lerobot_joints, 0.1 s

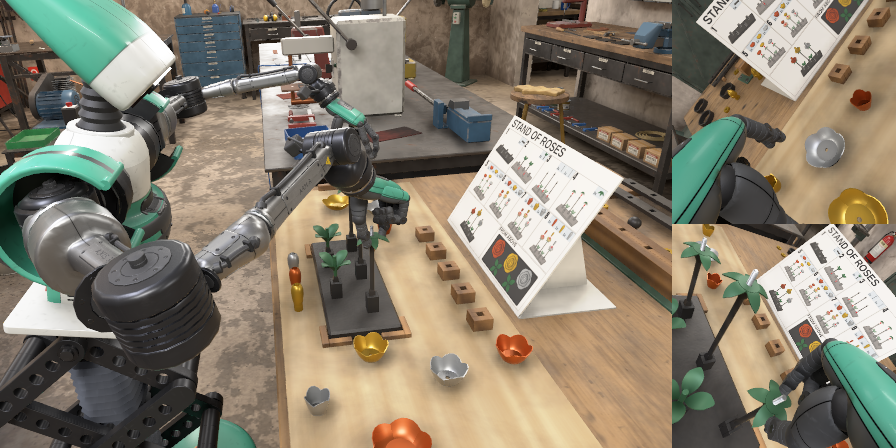R joints 105 61 -82 118 85 -61 23, 505 -113 186, 2 6 -100, 78 62 5, 12, tips 15 27 125, 15 64 126, 7 44 68, -10 41 61, -21 40 55. L joints 106 83 -87 97 99 -62 -12, 539 401 164, 0 0 -100, -91 41 0, 96, tips 15 12 123, 23 -104 125, 6 -106 125, -10 -40 66, -22 -39 59. Torso joints 190. Base. Camera 360 -895 598, 9 89 -44, 99 -12 -4
{"right_j1.pos": 105.4, "right_j2.pos": 60.6, "right_j3.pos": -82.3, "right_j4.pos": 118.0, "right_j5.pos": 84.9, "right_j6.pos": -60.8, "right_j7.pos": 22.5, "right_grip.pos": 12, "right_thumb_x.pos": 14.8, "right_thumb_y.pos": 27.1, "right_thumb_z.pos": 124.7, "right_index_x.pos": 15.0, "right_index_y.pos": 64.1, "right_index_z.pos": 125.7, "right_middle_x.pos": 6.8, "right_middle_y.pos": 43.6, "right_middle_z.pos": 68.4, "right_ring_x.pos": -10.3, "right_ring_y.pos": 40.8, "right_ring_z.pos": 60.6, "right_little_x.pos": -21.4, "right_little_y.pos": 40.4, "right_little_z.pos": 55.0, "left_j1.pos": 106.5, "left_j2.pos": 83.4, "left_j3.pos": -86.7, "left_j4.pos": 97.2, "left_j5.pos": 98.8, "left_j6.pos": -62.0, "left_j7.pos": -11.5, "left_grip.pos": 100, "left_thumb_x.pos": 15.1, "left_thumb_y.pos": 12.2, "left_thumb_z.pos": 123.0, "left_index_x.pos": 23.3, "left_index_y.pos": -104.0, "left_index_z.pos": 124.9, "left_middle_x.pos": 6.0, "left_middle_y.pos": -106.3, "left_middle_z.pos": 125.3, "left_ring_x.pos": -9.8, "left_ring_y.pos": -40.5, "left_ring_z.pos": 65.8, "left_little_x.pos": -21.6, "left_little_y.pos": -38.8, "left_little_z.pos": 59.4, "t1.pos": 189.8, "forward.pos": 0.0, "left.pos": 0.0, "turn_left.pos": 0.0}

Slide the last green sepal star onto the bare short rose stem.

{"right_j1.pos": 105.4, "right_j2.pos": 60.6, "right_j3.pos": -82.3, "right_j4.pos": 118.0, "right_j5.pos": 84.9, "right_j6.pos": -60.8, "right_j7.pos": 22.6, "right_grip.pos": 10, "right_thumb_x.pos": 14.8, "right_thumb_y.pos": 27.6, "right_thumb_z.pos": 124.2, "right_index_x.pos": 15.0, "right_index_y.pos": 62.1, "right_index_z.pos": 125.2, "right_middle_x.pos": 6.6, "right_middle_y.pos": 43.5, "right_middle_z.pos": 69.1, "right_ring_x.pos": -10.5, "right_ring_y.pos": 41.0, "right_ring_z.pos": 60.2, "right_little_x.pos": -21.0, "right_little_y.pos": 40.4, "right_little_z.pos": 55.0, "left_j1.pos": 104.9, "left_j2.pos": 85.5, "left_j3.pos": -87.5, "left_j4.pos": 100.3, "left_j5.pos": 96.5, "left_j6.pos": -59.4, "left_j7.pos": -8.3, "left_grip.pos": 95, "left_thumb_x.pos": 15.1, "left_thumb_y.pos": 7.3, "left_thumb_z.pos": 124.0, "left_index_x.pos": 23.3, "left_index_y.pos": -99.0, "left_index_z.pos": 124.9, "left_middle_x.pos": 6.0, "left_middle_y.pos": -101.3, "left_middle_z.pos": 125.3, "left_ring_x.pos": -9.8, "left_ring_y.pos": -40.6, "left_ring_z.pos": 65.4, "left_little_x.pos": -21.4, "left_little_y.pos": -38.9, "left_little_z.pos": 58.9, "t1.pos": 189.8, "forward.pos": -0.1, "left.pos": 0.0, "turn_left.pos": 0.0}
